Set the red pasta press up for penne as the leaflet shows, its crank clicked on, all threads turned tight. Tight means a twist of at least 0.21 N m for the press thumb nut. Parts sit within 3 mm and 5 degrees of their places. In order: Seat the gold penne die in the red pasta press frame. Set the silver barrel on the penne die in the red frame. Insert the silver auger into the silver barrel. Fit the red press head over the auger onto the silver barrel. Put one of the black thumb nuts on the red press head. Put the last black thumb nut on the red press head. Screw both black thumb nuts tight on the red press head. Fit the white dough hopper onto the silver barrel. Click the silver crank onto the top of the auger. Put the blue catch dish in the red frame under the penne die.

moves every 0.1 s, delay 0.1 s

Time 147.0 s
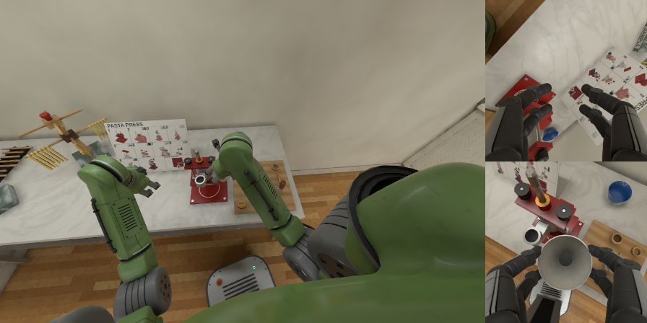C554 R476631338474590535580500560066t519457646i518539646m482536646r482462646e538612267 L403639332483589541424461552045t519531647i518470647m482469647r482530647e441624247

R497497495
L501499499
R501499499
R498499499e497502502
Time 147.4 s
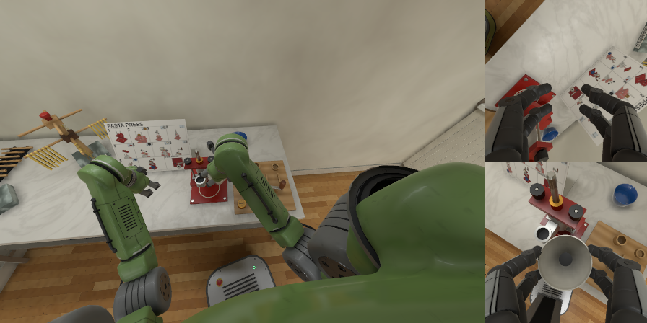C554 R475629336473590535579500561066t519457646i518539646m482536646r482462646e538612267 L403639332483589541424461552045t519531647i518470647m482469647r482530647e441624246

R487500501e489507510 Le500500501
R475502504
R465502506
R461501506
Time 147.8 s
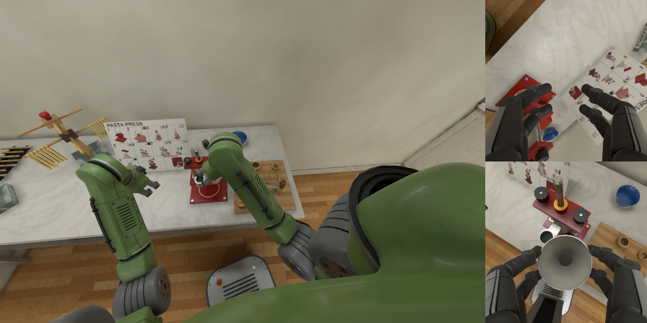C553 R469629337473590534579500561066t519457646i518539646m482536646r482462646e534612270 L403638332483589541424461552045t519531647i518470647m482469647r482530647e440623247

R463501505
R471501504
R484503502
R495505499
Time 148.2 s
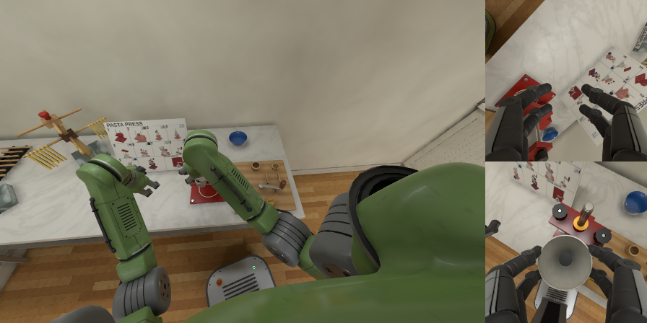C554 R455630339474590534579500561066t519457646i518539646m482536646r482462646e525610276 L403638332483589541424461552045t519531647i518470647m482469647r482530647e441623246

R501506499
R502507499
R501506500
R501506499
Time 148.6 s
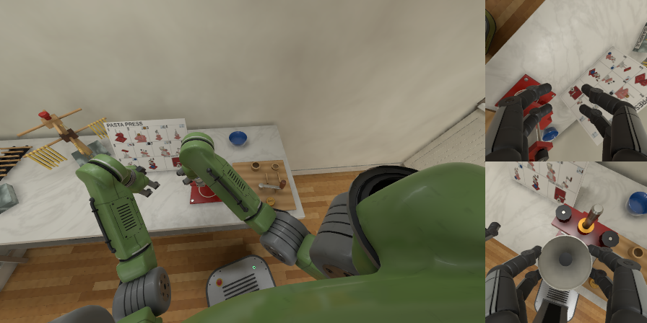C554 R454632340473590534579500561066t519457646i518539646m482536646r482462646e525611276 L403638332483589541424461552045t519531647i518470647m482469647r482530647e441623246

hold
hold
hold
hold
hold
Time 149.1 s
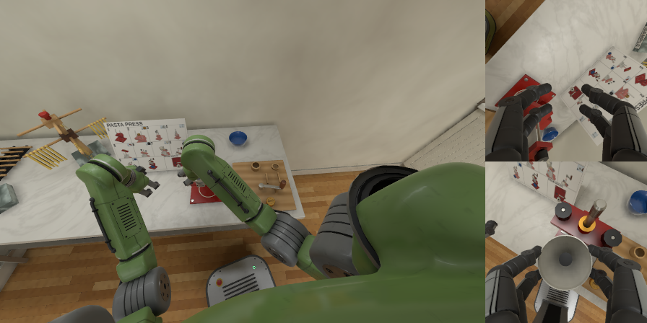C554 R454634340473590534579500561066t519457646i518539646m482536646r482462646e525612276 L403638332483589541424461552045t519531647i518470647m482469647r482530647e441623246

R501500499
hold
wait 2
R502502499
R502506499e501505500
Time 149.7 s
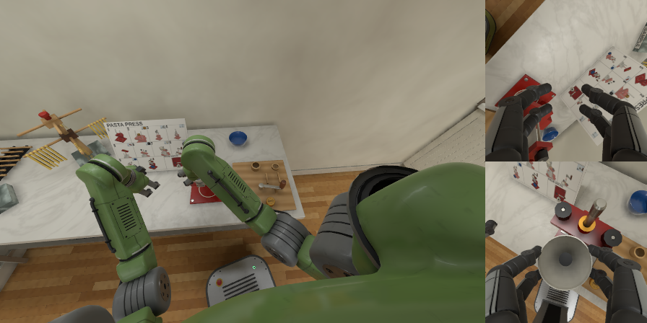C554 R454634340473590534579500561066t519457646i518539646m482536646r482462646e525612276 L403638332483589541424461552045t519531647i518470647m482469647r482530647e441623246

R501508499
R501507499
R501503499
R501501499
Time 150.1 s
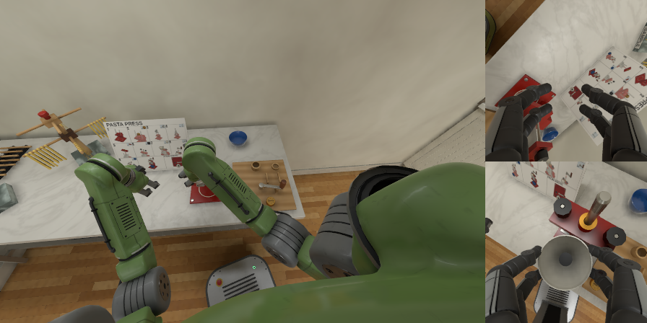C554 R454636340473590535579500561066t519457646i518539646m482536646r482462646e526613275 L403637332483589541424461552045t519531647i518470647m482469647r482530647e441622246

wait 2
Rt500508500i500490499m500490499r500510499
R501500499t500499500i500499500m500499500r500500501
Ri500501500m500501500r500499500e497504503
Rt500498500i500501500m500502500r500499500
Rt500498500i500502500m500502500r500498499
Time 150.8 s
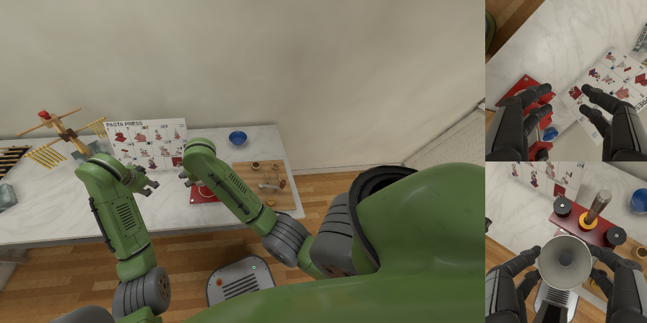C554 R454637340473590534579500561070t519455646i518541646m482537646r482460647e526614276 L403637332483589541424461552045t519531647i518470647m482469647r482530647e441623247

Rt500498500i500502500m500503500r500497500
Rt500493500i500510500m500512500r500490500
Rt500493500i500510500m500513500r500489500
Rt499495500m500511500
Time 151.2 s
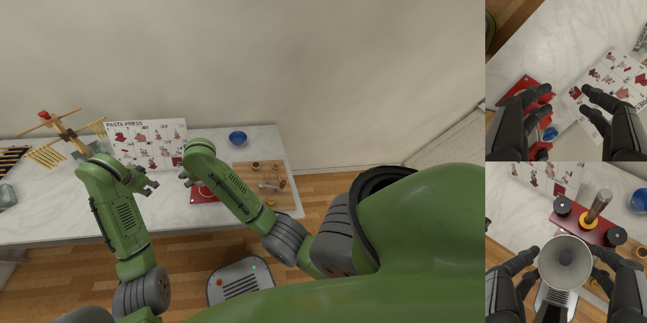C554 R454637340473590534579500561079t519451646i518546647m482544646r482455647e526614276 L403637332483589541424461552045t519531647i518470647m482469647r482530647e441623247

hold
Rr500498500
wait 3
R501499499
R501498499
hold
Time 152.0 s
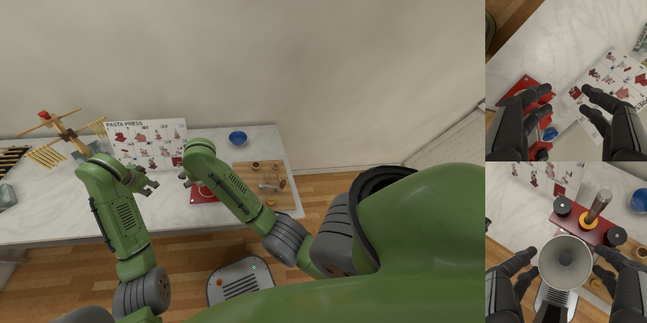C554 R454637340473590534579500561088t518448646i518552646m482551646r482448646e526614276 L403637332483589541424461552045t519531647i518470647m482469647r482530647e441623247

R501498499
R502492497
R505481494e497497502 Le500499500
R509470494502495499500e498495502
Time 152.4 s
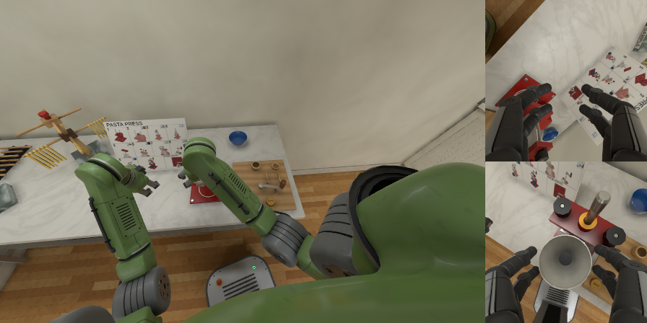C554 R454634339473590535579500561088t518448646i518552646m482551646r482448646e526613276 L403637332483589541424461552045t519531647i518470647m482469647r482530647e441622246

R514464498506486496500e501492502
R519468505511476493500e504496501 Le500498500
R523479512516467490500
R525490516518461486500
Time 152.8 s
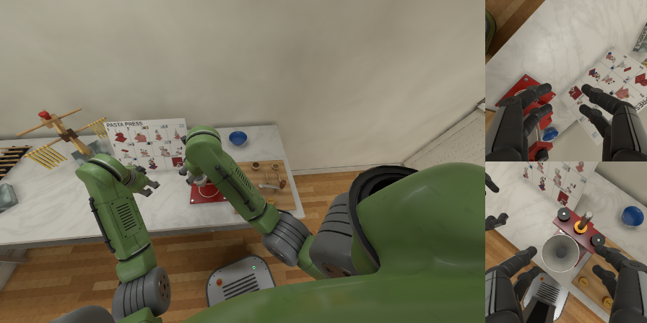C554 R459623339471588537567491574088t518448646i518552646m482551646r482448646e526612276 L403638332483589541424461552045t519531647i518470647m482469647r482530647e441622246

R525498517519459483500
R525505517518459481500
R526510515516459479500
R527514513515459477500
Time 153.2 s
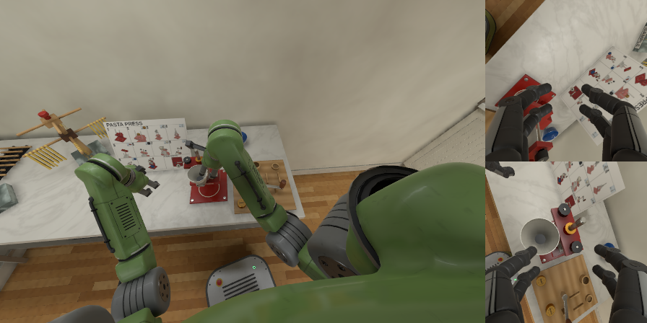C554 R469621346467585541513461591088t518448646i518552646m482551646r482448646e529617276 L403637332483589541424461552045t519531647i518470647m482469647r482530647e441622246

R527517512513459476500
R527520511511459476500
R528522510510458477500
R529524509509458477500
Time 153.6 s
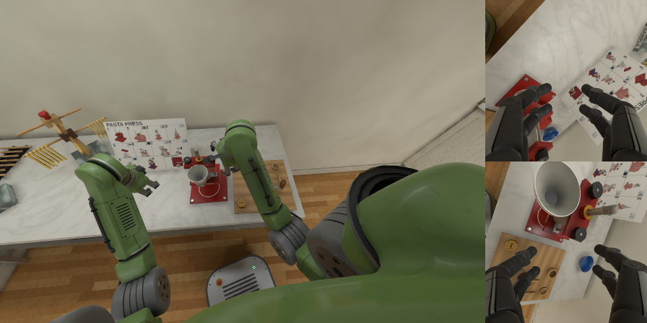C554 R481629352472588539442452566088t518448646i518552646m482551646r482448646e532622278 L403637332483589541424461552045t519531647i518470647m482469647r482530647e441622246

R530526507507457477500
R530527506505457477500
R531529505504457478500
R532530504503456479500
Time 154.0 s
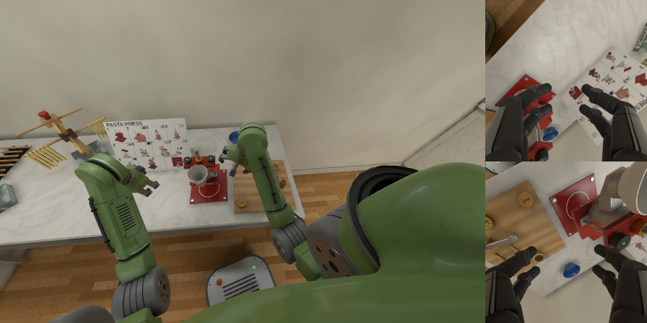C554 R492639355478592533407470521088t518448646i518552646m482551646r482448646e534626278 L403637332483589541424461552045t519531647i518470647m482469647r482530647e441622246

R532530503502456480500
R533530502501455481500
R533530501499455482500
R534530499498454484500
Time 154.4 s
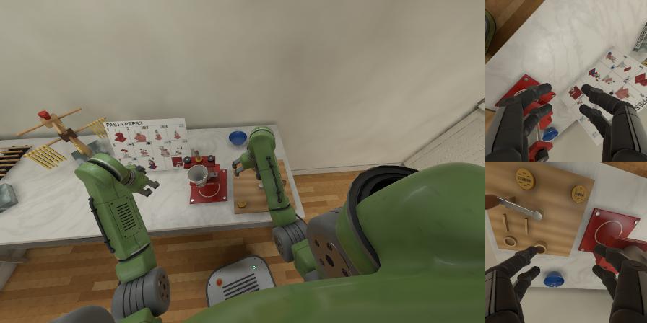C554 R505651356486596525408497460088t518448646i518552646m482551646r482448646e535631279 L403637332483589541424461552045t519531647i518470647m482469647r482530647e441622246

R535530498497453485500
R534528497497456487500
R531525497496460489500
R525521496496467492500
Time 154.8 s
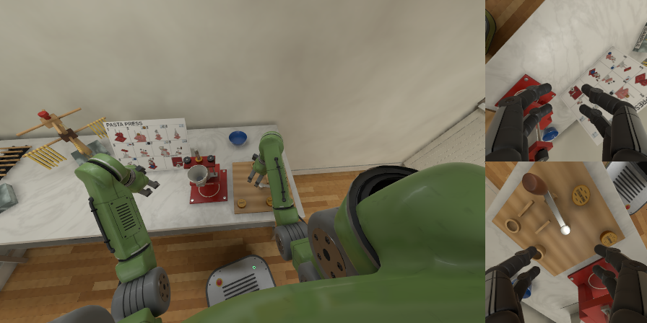C554 R519664356494599514452509413088t518448646i518552646m482551646r482448646e537635279 L403637332483589541424461552045t519531647i518470647m482469647r482530647e441622246

R518515497497476494500
R511508498499486496500
hold
R501500499
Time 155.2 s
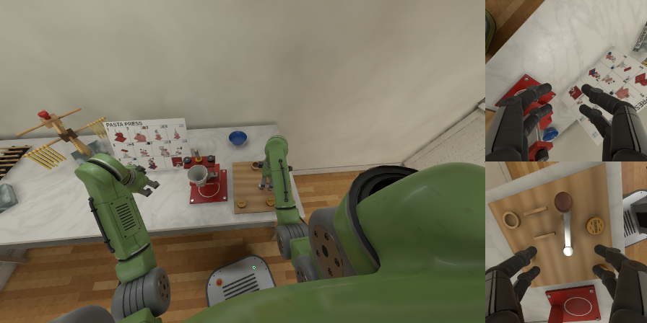C554 R527671355499600508487508401088t518448646i518552646m482551646r482448646e538638279 L403637332483589541424461552045t519531647i518470647m482469647r482530647e441622246

hold
R500499499500500500500
R500499499
hold
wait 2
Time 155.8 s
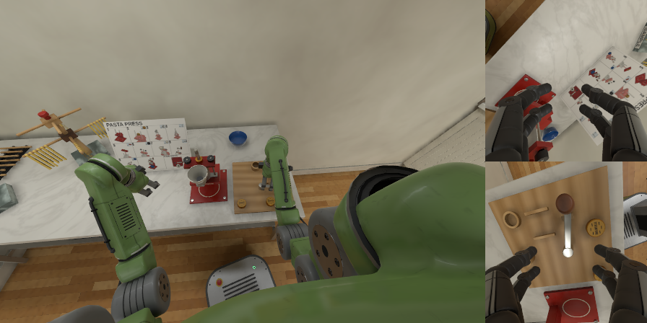C554 R527671355499600508488508401088t518448646i518552646m482551646r482448646e538638279 L403637332483589541424461552045t519531647i518470647m482469647r482530647e441622246

R499499499
hold
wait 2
R500513500497500500500t500507500i500494500m500494500r500506500
R499527501495501499500t500513500i500488500m500488500r500512500
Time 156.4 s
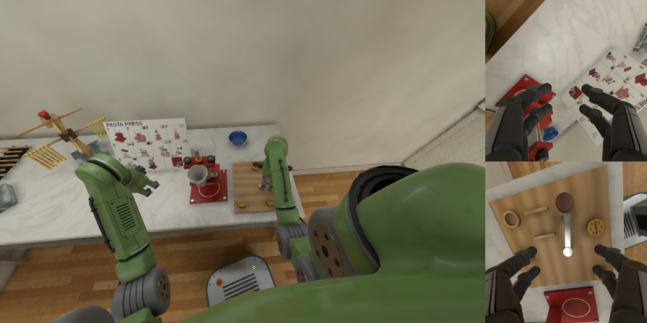C554 R527671355499600508488508401088t518448646i518552646m482551646r482448646e538638280 L403637332483589541424461552045t519531647i518470647m482469647r482530647e441622246

R499536502494501499500t500513500i500487500m500487500r500512500
R499535502496501499500i500488500m500488500r500512500
R500529500498500500500i500488500m500488500r500512500
R500522499t500504500i500495500m500495500r500506500
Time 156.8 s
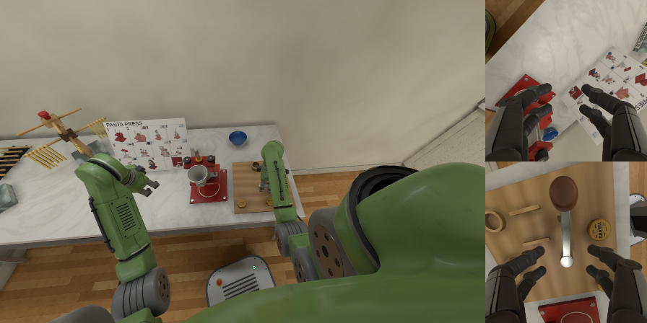C554 R527684356500600501486501401063t518461646i518539646m482539646r482460646e538640281 L403637332483589541424461552045t519531647i518470647m482469647r482530647e441622246

R501511498t500504500i500495500m500495500r500505500
R500503499t500505500i500497500m500497500r500504500
Rt500505500
Rt500505500
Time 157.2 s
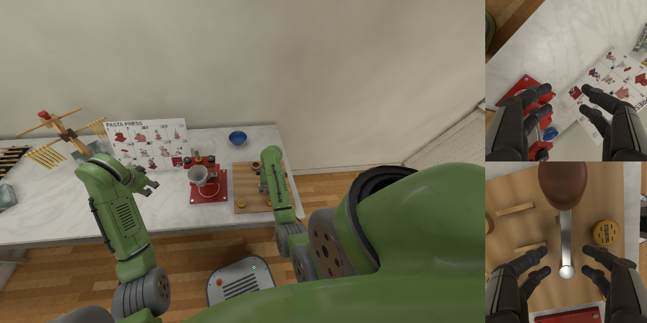C554 R527690356500600500487500401052t518465646i518533647m482532646r482467647e538641281 L403637332483589541424461552045t519531647i518470647m482469647r482530647e441622246

Rt500505499i500491498m500491498r500508498
Rt500503500i500495500m500495500r500505500
Rt500504500i500496500m500496500r500505500
Ri500497501m500497501r500503501
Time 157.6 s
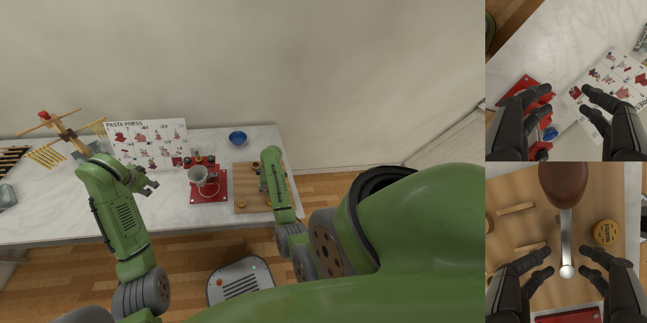C554 R527690356500600500487500401040t518470646i518526646m482526646r482474646e538641280 L403637332483589541424461552045t519531647i518470647m482469647r482530647e441622246

Rt500504501i500496501m500496501r500504501
Rt500504500i500496500m500496500r500504500
Rt500504500i500495500m500495500r500505500
Rt500505500i500495500m500495500r500506500
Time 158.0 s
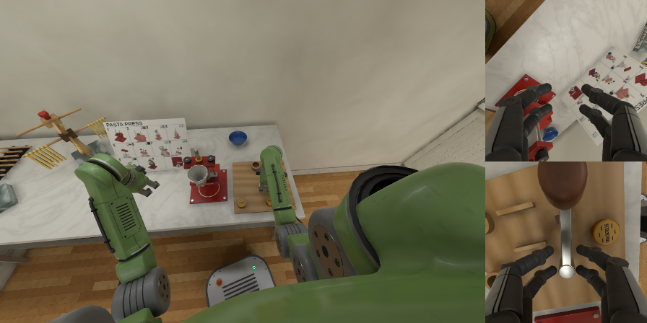C554 R527690356500600500487500401032t518475647i518523647m482523647r482477647e538641281 L403637332483589541424461552045t519531647i518470647m482469647r482530647e441622246

Rt500505500i500495500m500495500
Rt500505500i500495500m500500499r500501500
Rt500505500i500495500m500500499r500500499
Rt500505500i500495500
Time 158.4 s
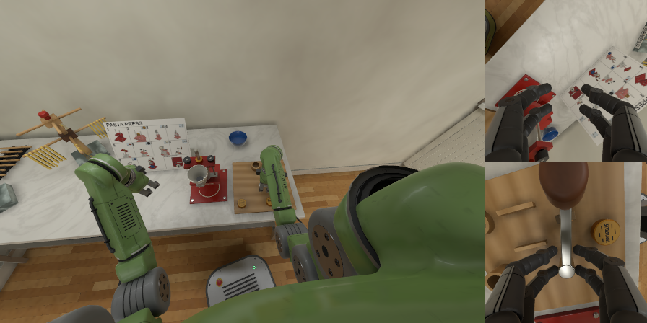C554 R527690356500600500487500401021t518481646i518518647m482521647r482480647e538641281 L403637332483589541424461552045t519531647i518470647m482469647r482530647e441622246

Rt500505500i500495500
Rt500505500i500500499m500501500
Rt500502499i500495498m500497499r500504499
Rt500517491i500473486m500474489r500526488
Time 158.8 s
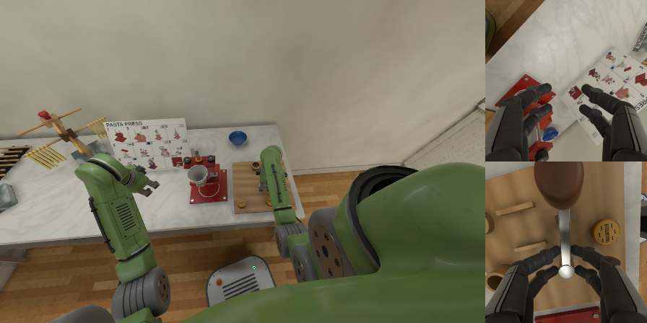C554 R527690356500600500487500401013t518485647i518515647m482522646r482479647e538641281 L403637332483589541424461552045t519531647i518470647m482469647r482530647e441622246

Rt500530481i500455469m500455473r500544473
Rt500537474i500449457m500449463r500551462
Ri500450458r500550463
Rm500451464
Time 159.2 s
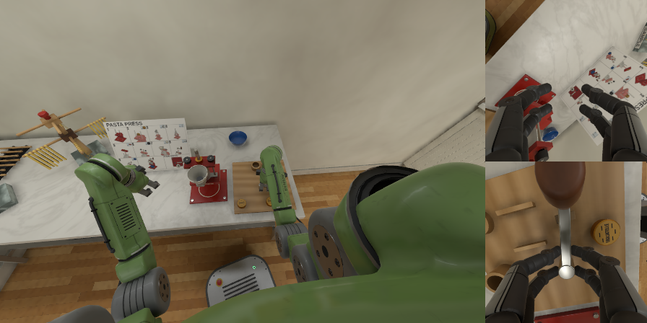C554 R527690356500600500487500401009t518488645i518513646m482518645r482482645e538641280 L403637332483589541424461552045t519531647i518470647m482469647r482530647e441622246

R500498499t500535476r500549464
R500492499
R500485499
R500479499
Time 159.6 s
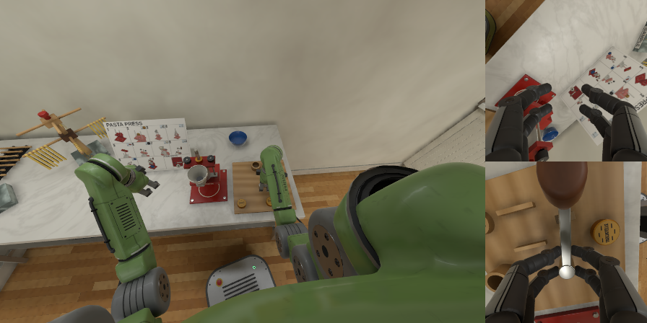C554 R527689356500600500487500401009t518488645i518513646m482519645r482483645e538641280 L403637332483589541424461552045t519531647i518470647m482469647r482530647e441622246

R500478499
R501480499
R501483499
R500490499
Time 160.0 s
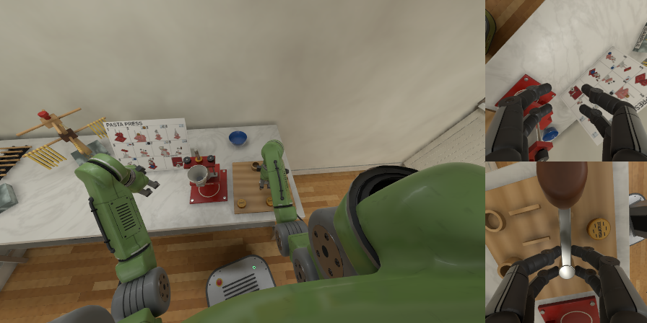C554 R527681356500600501487501401009t518488645i518513646m482519645r482483645e538639282 L403637332483589541424461552045t519531647i518470647m482469647r482530647e441622246

R500496499
hold
hold
R500497499e500497502 L500497499e499499501
R500490499e500491501 L500491499e499493501
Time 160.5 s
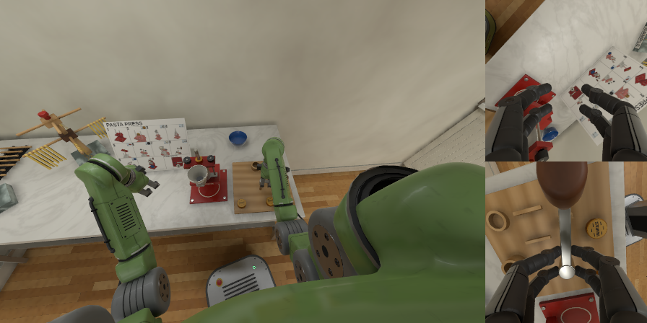C554 R527678356500600500487500401009t518488645i518513646m482519645r482483645e538638282 L403637332483589541424461552045t519531647i518470647m482469647r482530647e441622246

R500483499e500485502 L500483499e499486502
R500481499e500483502 L500480498e500482501
R500485499e500484501 L500485498e500484500
R500492499e500490501 L500493499e500491500
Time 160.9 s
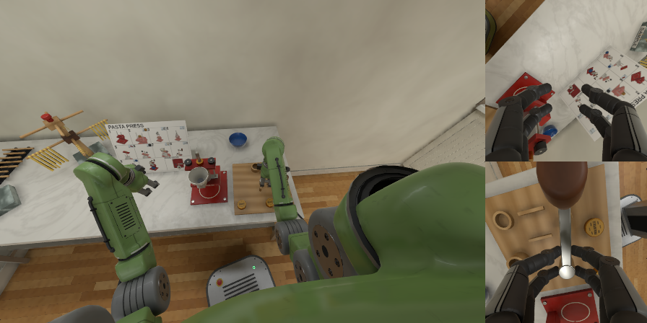C554 R527678356500600500487500401009t518488645i518513646m482519645r482483645e538638282 L403636332483589541424461552045t519531647i518470647m482469647r482530647e440622246

L500498499
hold
hold
hold
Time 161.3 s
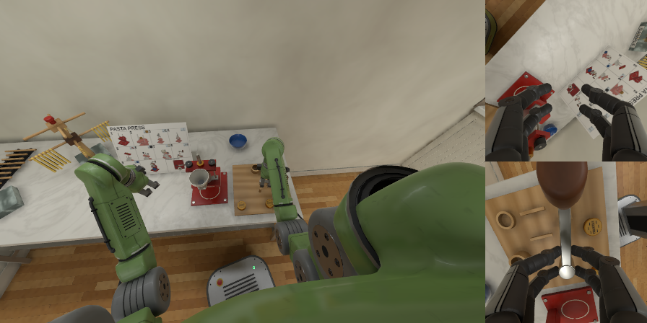C554 R527678356500600500487500401009t518488645i518513646m482519645r482483645e538638282 L403637332483589541424461552045t519531647i518470647m482469647r482530647e440622246

R491488499500499499500
R479477500
R468466501500497500500
R462461501500497500500
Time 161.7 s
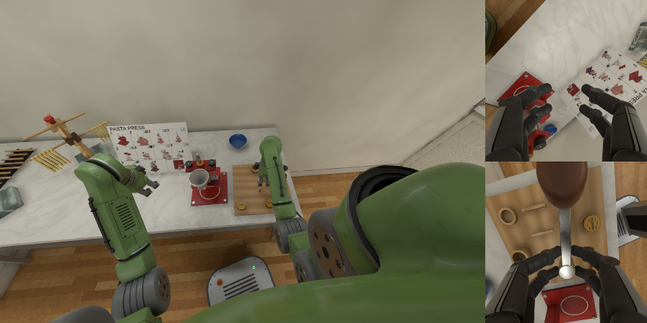C554 R521673356500600500488501401009t518488645i518513646m482519645r482483645e535634285 L403637332483589541424461552045t519531647i518470647m482469647r482530647e440622246

R458457501500496500500
R458457501500496500500
R458456501499496500500
R459456501499497500500
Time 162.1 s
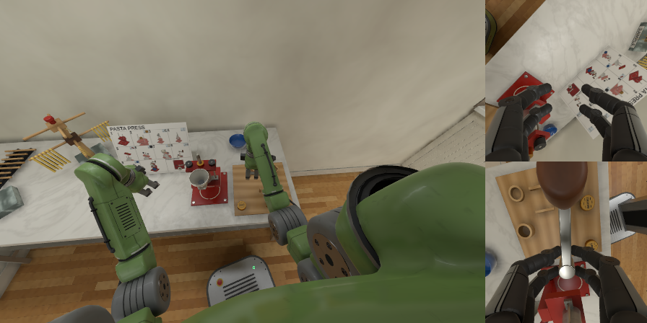C554 R507658357500600501493501400009t518488645i518513646m482519645r482483645e531624289 L403637332483589541424461552045t519531647i518470647m482469647r482530647e441622246

R459455501500497500500
R459456501501496501500
R459457501500496501500
R458457502500496500500e479453514 Le500501501
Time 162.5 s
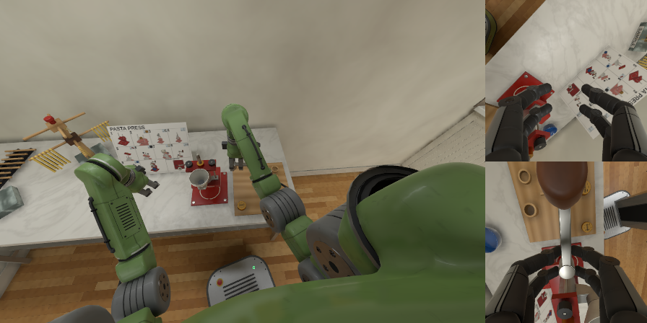C554 R490641357501600500498500400009t518488645i518513646m482519645r482483645e524606294 L403637332483589541424461552045t519531647i518470647m482469647r482530647e441622246

R458457501500496500500
R458458501500496500500
R457462500500496501500
R457466501500496501500 L501499499
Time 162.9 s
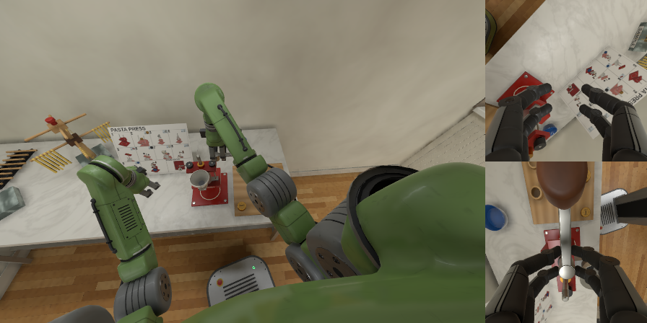C554 R472626358501600500503500400009t518488645i518513646m482519645r482483645e515590300 L403639332483589541424461552045t519531647i518470647m482469647r482530647e441624246

R464485501500497500500
R474501500500498500500
R487508499
hold
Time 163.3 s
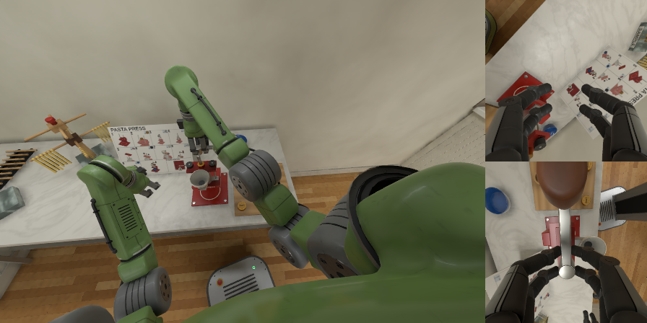C554 R457618359501600499508499400009t518488645i518513646m482519645r482483645e505581304 L404639332483589541424461552045t519531647i518470647m482469647r482530647e441624246

R502500499501500501500
R502499499
hold
hold
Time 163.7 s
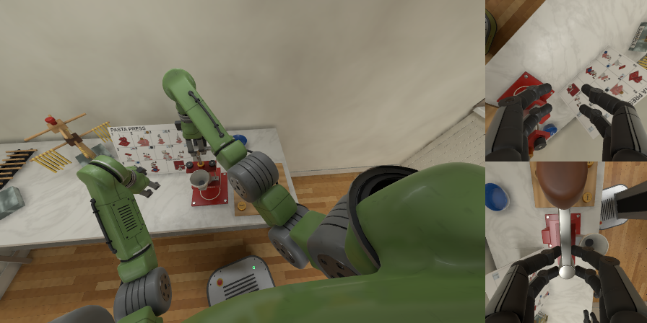C554 R456619359500600500508500400009t518488645i518513646m482519645r482483645e504583305 L403639332483589541424461552045t519531647i518470647m482469647r482530647e441624246

R501501500
R502503501
R502505500
R502506499
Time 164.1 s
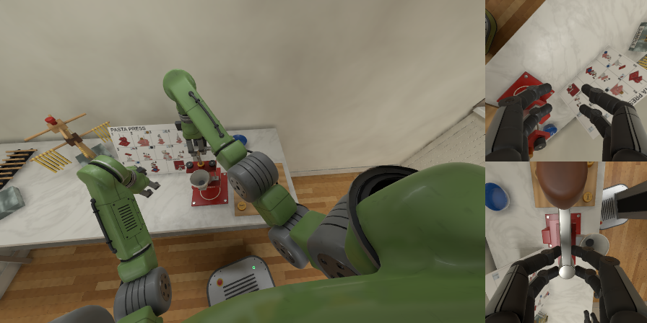C554 R456620359500600500508500400009t518488645i518513646m482519645r482483645e505584305 L403639332483589541424461552045t519531647i518470647m482469647r482530647e441624246

R502506499
R501506499
R501506499
R501506499
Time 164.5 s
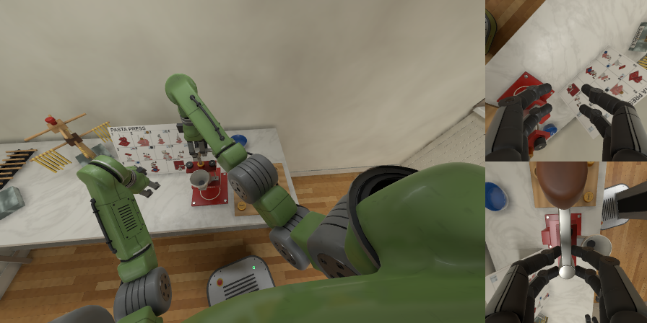C554 R456623359500600500508500400009t518488645i518513646m482519645r482483645e504586305 L403639332483589541424461552045t519531647i518470647m482469647r482530647e441624246

hold
R501500499
hold
hold
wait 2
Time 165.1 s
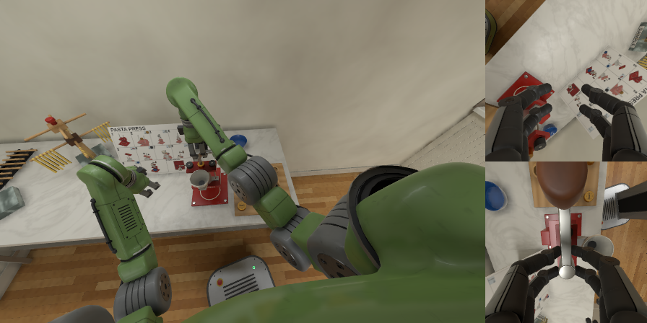C554 R456625359500600500508500400009t518488645i518513646m482519645r482483645e505587305 L403639332483589541424461552045t519531647i518470647m482469647r482530647e441624246

R502499499
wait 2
R502498499
hold
R502499499
R502504499e501501499 Le500501501
R502509499e501505500
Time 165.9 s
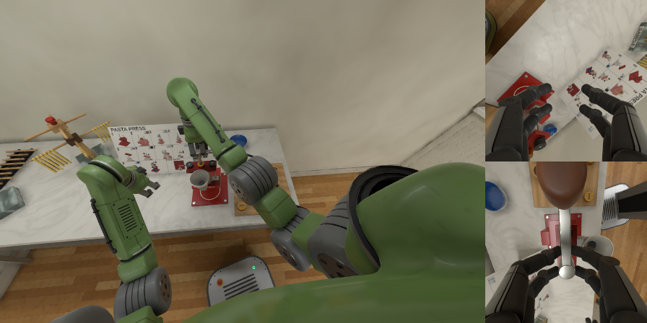C554 R456625359500600500508500400009t518488645i518513646m482519645r482483645e505587304 L403639332483589541424461552045t519531647i518470647m482469647r482530647e441624246

R502510499e501506500
R501509499e501505500
R501508499e501504500
R501511499e501506499
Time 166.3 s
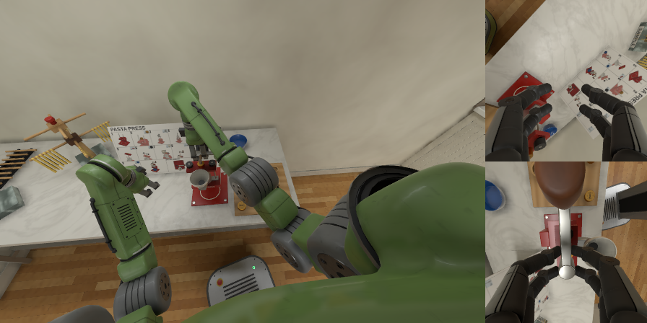C554 R456627359500600500508500400009t518488645i518513646m482519645r482483645e505588304 L403638332483589541424461552045t519531647i518470647m482469647r482530647e441624246

R502514499
R501517499
R501517499
hold
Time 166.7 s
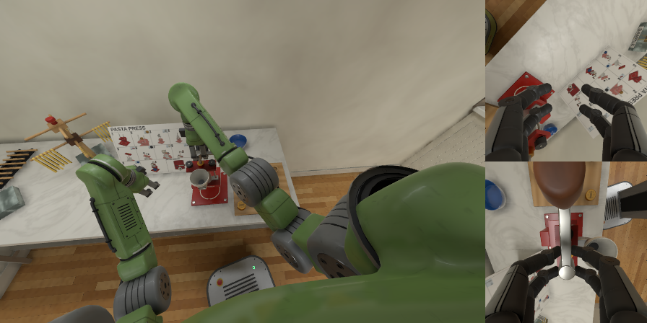C553 R456628360499600501508501400008t518488645i518512645m482518645r482483645e505589305 L403638332483589541424461552045t519531647i518470647m482469647r482530647e440624248

hold
R501511500
R501505500
R501500500
